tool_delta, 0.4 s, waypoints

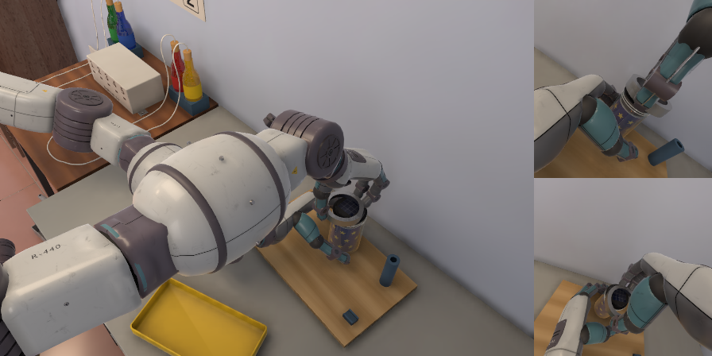R 142 651 535, -2 100 1, 89 1 46, 68, tips 22 14 153, 34 102 155, 9 102 155. L 160 759 542, 87 43 -24, -26 -1 -97, 91, tips 21 -2 153, 30 -114 154, 6 -114 154. Camera 809, 0 74 68, 100 0 0

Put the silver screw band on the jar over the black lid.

R500500500499500501487t501510499i499496500m500495499 L500500500500499500485t500493500i500509500m500509500
